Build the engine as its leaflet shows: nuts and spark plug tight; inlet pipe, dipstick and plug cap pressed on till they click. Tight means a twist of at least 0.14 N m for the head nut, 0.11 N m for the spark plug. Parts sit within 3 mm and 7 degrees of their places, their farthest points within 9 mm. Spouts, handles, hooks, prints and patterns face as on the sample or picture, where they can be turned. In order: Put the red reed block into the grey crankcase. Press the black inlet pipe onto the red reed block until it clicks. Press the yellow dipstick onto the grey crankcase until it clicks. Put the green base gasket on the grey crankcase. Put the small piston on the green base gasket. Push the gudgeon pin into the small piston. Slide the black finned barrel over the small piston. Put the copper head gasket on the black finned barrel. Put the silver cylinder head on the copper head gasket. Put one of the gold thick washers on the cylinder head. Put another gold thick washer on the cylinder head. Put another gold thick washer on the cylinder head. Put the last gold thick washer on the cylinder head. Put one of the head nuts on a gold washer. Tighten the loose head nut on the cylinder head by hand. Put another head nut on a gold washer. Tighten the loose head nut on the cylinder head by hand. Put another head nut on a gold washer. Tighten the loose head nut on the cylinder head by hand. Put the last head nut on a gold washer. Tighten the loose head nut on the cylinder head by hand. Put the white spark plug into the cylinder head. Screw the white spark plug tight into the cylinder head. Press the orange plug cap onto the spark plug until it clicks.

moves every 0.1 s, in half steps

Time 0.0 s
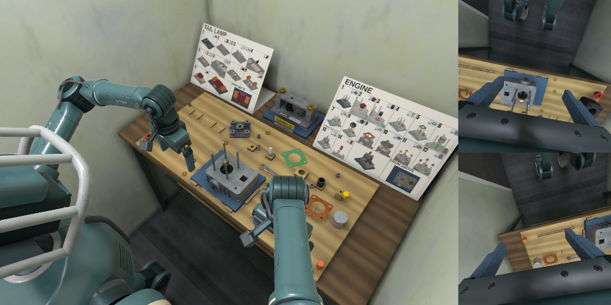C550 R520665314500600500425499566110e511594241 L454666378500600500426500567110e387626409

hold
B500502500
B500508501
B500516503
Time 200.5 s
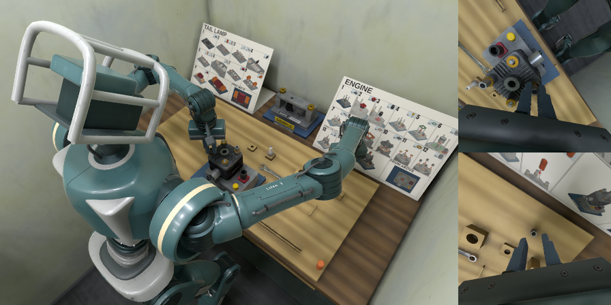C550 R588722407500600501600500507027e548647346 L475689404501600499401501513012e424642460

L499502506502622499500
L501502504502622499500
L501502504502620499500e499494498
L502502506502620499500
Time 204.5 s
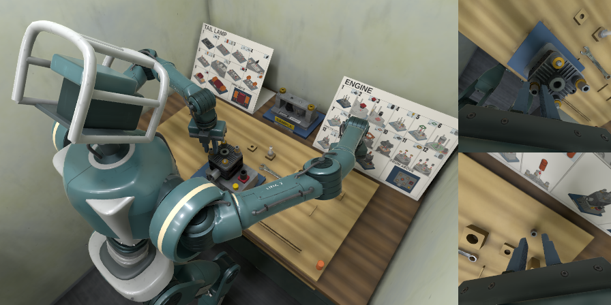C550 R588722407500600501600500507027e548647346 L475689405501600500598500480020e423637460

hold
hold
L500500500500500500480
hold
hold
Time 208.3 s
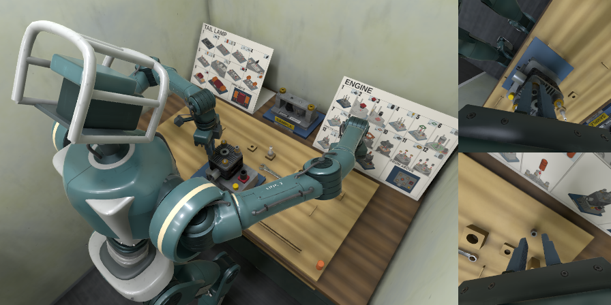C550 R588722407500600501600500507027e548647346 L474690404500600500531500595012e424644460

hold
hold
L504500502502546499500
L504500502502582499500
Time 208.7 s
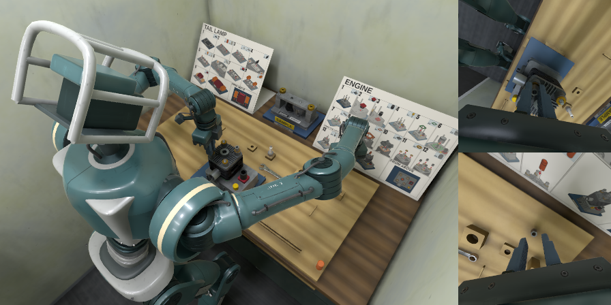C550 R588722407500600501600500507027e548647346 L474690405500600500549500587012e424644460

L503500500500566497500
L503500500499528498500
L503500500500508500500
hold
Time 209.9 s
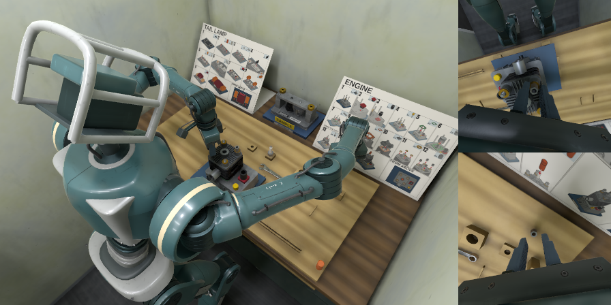C550 R588722407500600501600500507027e548647346 L475690405500600500454500589020e424644460

L500500500500376500500
L500500500500374500500
L500500500500384500500
L500500500500424500500
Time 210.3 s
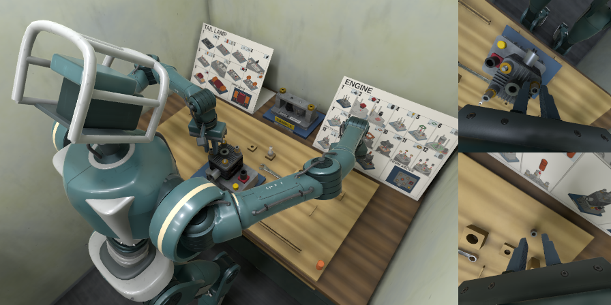C550 R588722407500600501600500507027e548647346 L475690405500600500403500525020e424642460

hold
L500500500500494500500
hold
hold
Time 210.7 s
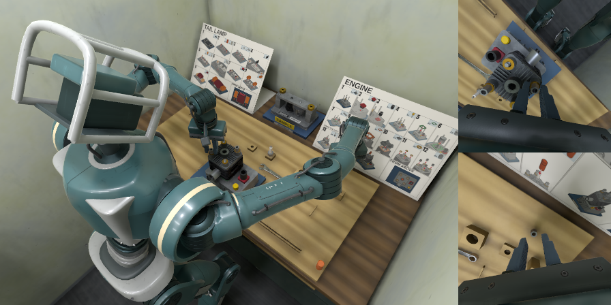C550 R588722407500600501600500507027e548647346 L475690405500600500402500519020e424642460

L500500500500502500480
hold
hold
hold
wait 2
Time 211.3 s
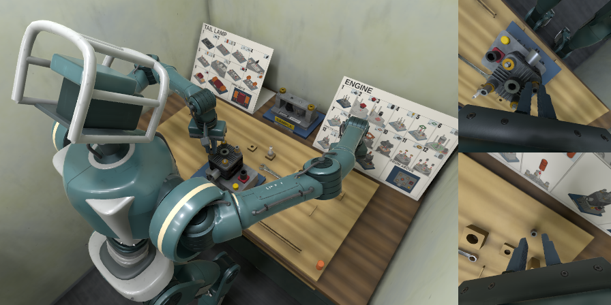C550 R588722407500600501600500507027e548647346 L475690405500600500402500520012e424642460

L500500500500548500500
L500500500500588500500
L500500500500574500500
L497500500500532500500
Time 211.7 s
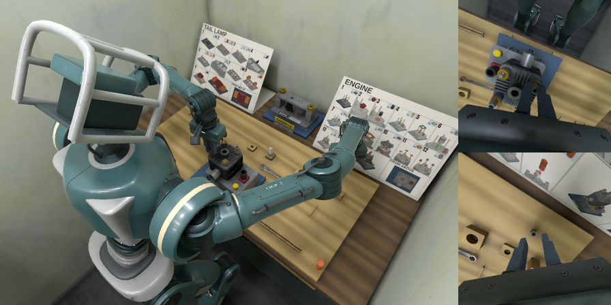C550 R588722407500600501600500507027e548647346 L475690405500600500417500556012e424643460

hold
hold
L497500500500532500500
L497500500500562500500
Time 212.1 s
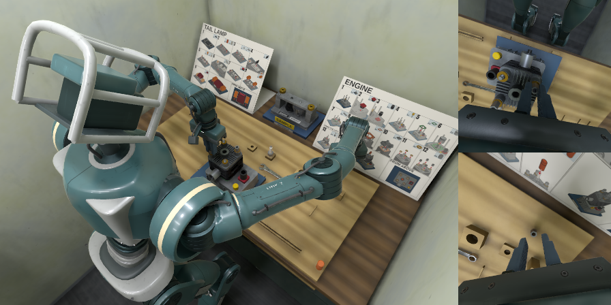C550 R588722407500600501600500507027e548647346 L475690405501600500422501563012e424643460

L497500500500576500500
L498500501500572500500
L498500501500548500500
L498500501500522500500
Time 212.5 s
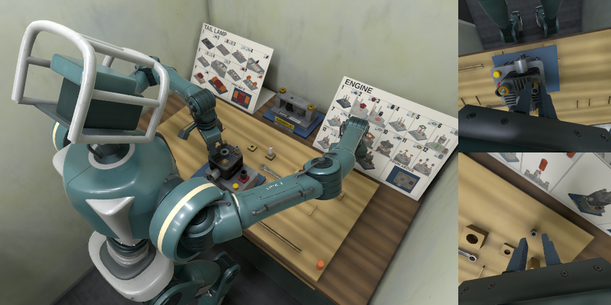C550 R588722407500600501600500507027e548647346 L475690404501600499458501591013e424644460

hold
hold
R498522501500510500500 L498500501501500502514
R497544500500520500500
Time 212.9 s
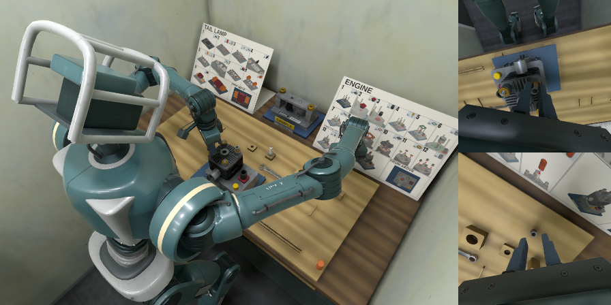C550 R588723407500600501600500504027e548647346 L475690404501600500460500591018e424644460

R497552500498516501500 L500500503500500500500
R500542500
R500524503500502500500 L500490500
L499482498
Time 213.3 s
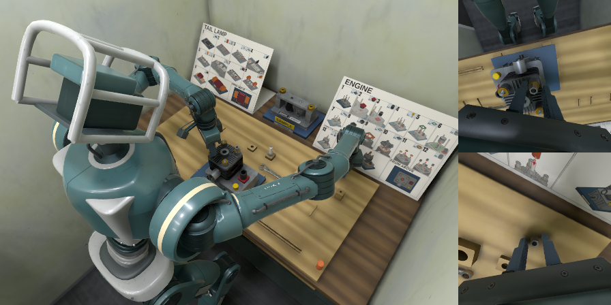C550 R588732407499600500600501497027e546653349 L475689405501600500460500591027e424644460

R500500500 L500476500
L500476503
L496474515500496500500
L489476535500492500500
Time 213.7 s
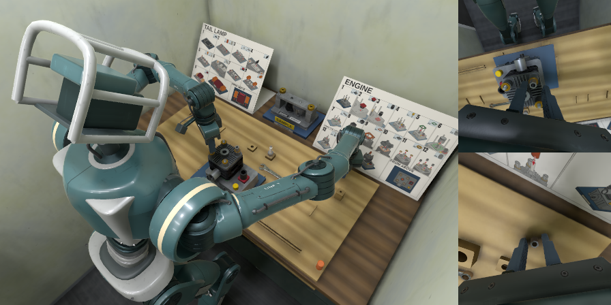C550 R588732407499600500600501496027e546653349 L474684406501600500459500591027e423641461

L476492569500486500500
L467512598500480500500
L462530611500476500500e399514528
L462538614500478500500
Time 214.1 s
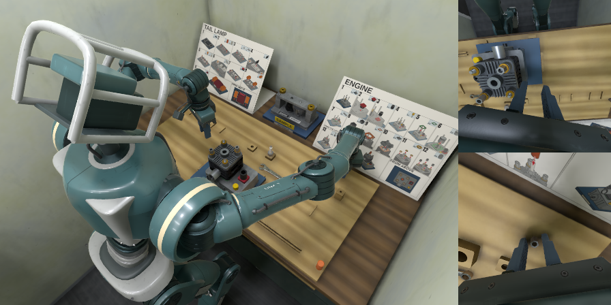C550 R588732407499600500600501496027e546653349 L468685424501600500447501585027e407642466

L463540613500480500500
L463540613501482502500
L463540613501482502500
L462540614501482502500
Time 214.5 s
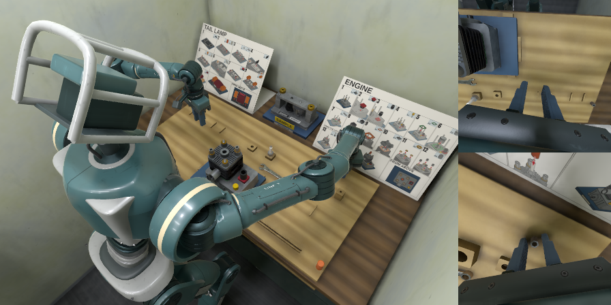C550 R588732407499600500600501496027e546653349 L461694447500600500436500577027e388647468

L462538614502480499500
L463538613502480499500
L465538612500482500500
L463540613500482500500
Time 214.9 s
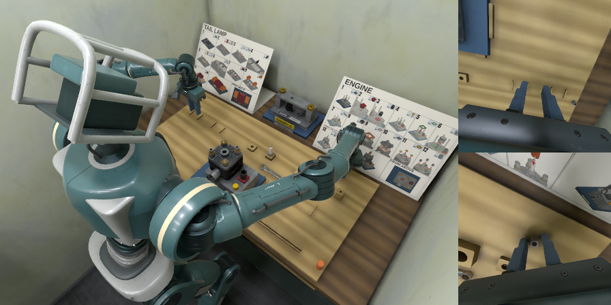C550 R588732407499600500600501496027e546653349 L453702471500600500426500568027e378649467

L463538613502480499500
L462540614503480500500
L465540612501480502500
L465540609500482500500
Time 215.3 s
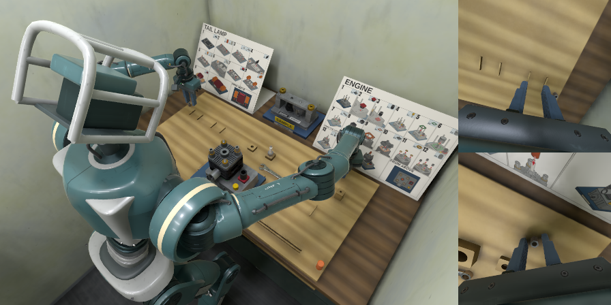C550 R588732407499600500600501496027e546653349 L445710495500600500418500557027e376652466

L467542605502480499500
L470544595502480499500
L480546568501484502500
L490540541
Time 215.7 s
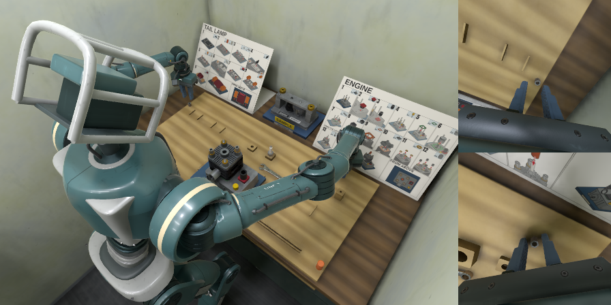C550 R588732407500600500600501496027e546653349 L439720514499600500411500545027e381655467

L497524517502498499500
L501510504502498499500
hold
hold
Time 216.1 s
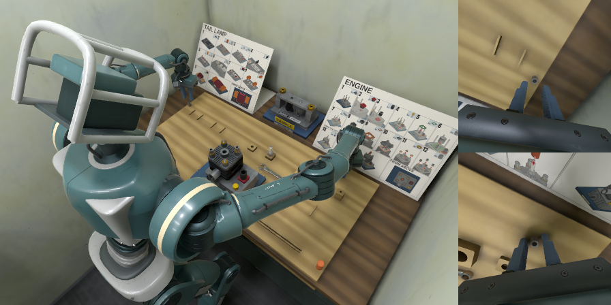C550 R588732407499600500600501496027e546653349 L438723516499600500410499544027e383656467

hold
L500498500
hold
L500498500
hold
L500498500
hold
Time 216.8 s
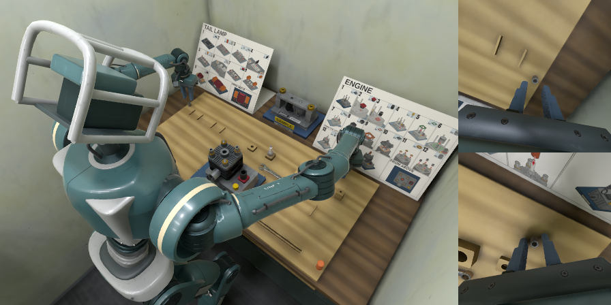C550 R588732407499600500600501496027e546653349 L438722516499600500410499544027e382656467

hold
R499500498500500500473
hold
hold
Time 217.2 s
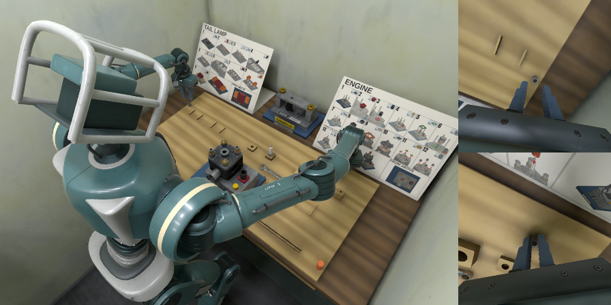C550 R588732407499600500600501497013e547653349 L438722516500600500410499544027e382656467

hold
hold
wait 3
R497476500501490502500
R490450500501476502500
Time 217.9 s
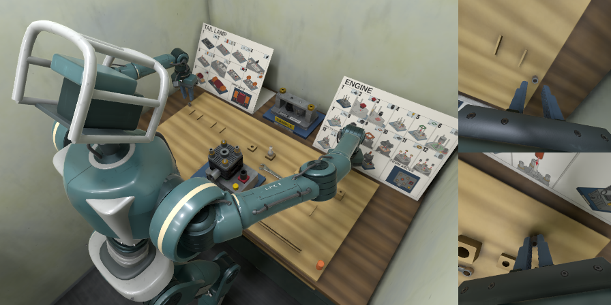C550 R587729407499600501600501501012e547652348 L438722516499600500410499544027e382656467

R468436496500452500500
R441442493500428500500
R421450490498408501500
R409454490498396501500
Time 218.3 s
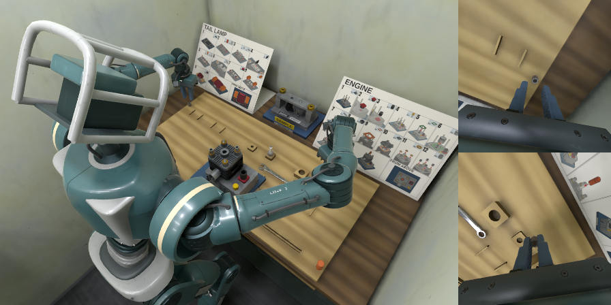C550 R575717405500600500585500553012e551642338 L438722516499600500410499544027e382656467

R396454489498390501500
R387452488498390501500e505462466
R383452488498390501500e501462474
R381452490500388503500 Le501494502
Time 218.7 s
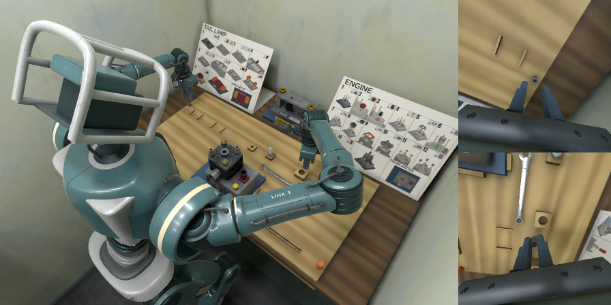C550 R552707403501600500522500598012e553634330 L438723516499600500410499544027e382656467

R382452487500386503500
R382450487498386501500
R380452488498388501500
R380452491498388501500
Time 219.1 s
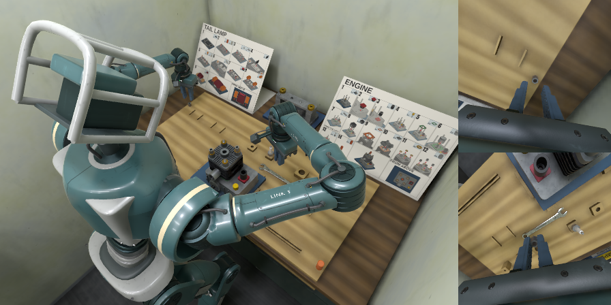C550 R528697400501600501445500583012e552629329 L438722516499600500410499544027e383655467

R381452490498388501500e488472528
R381452490500388500500e486470535
R386454489500390503500e482474543
R390456488500390503500e481478546
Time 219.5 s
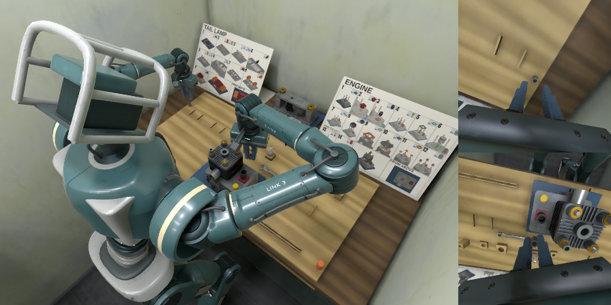C550 R504687397500600501402500518012e549624336 L438722516499600500410499544027e382655467

R401464490500390503500e480482547
R417476491500396500500
R434494494500416500500
R450508496500444503500
